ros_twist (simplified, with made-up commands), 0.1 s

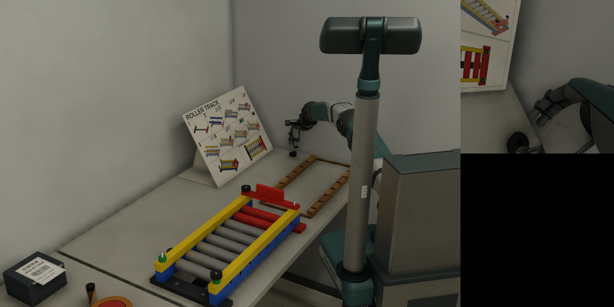R 858 71 51, 9 14 -99, 99 -11 7, 40, tips 15 20 124, 24 75 125, 7 74 125. Base. Camera -1142 654 955, 90 -14 -41, -17 -99 -2

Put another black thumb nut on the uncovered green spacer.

twist: {linear: {x: -0.001, y: 0.004, z: -0.096}, angular: {x: 0.00, y: 0.00, z: 0.00}}
gripper: {position: 0.040}
thumb: {thumb_x: 0.000, thumb_y: 0.000, thumb_z: 0.000}
index: {index_x: 0.000, index_y: 0.000, index_z: 0.000}
middle: {middle_x: 0.000, middle_y: 0.000, middle_z: 0.000}
cmd_vel: {linear: {x: 0.000, y: 0.000}, angular: {z: 0.00}}
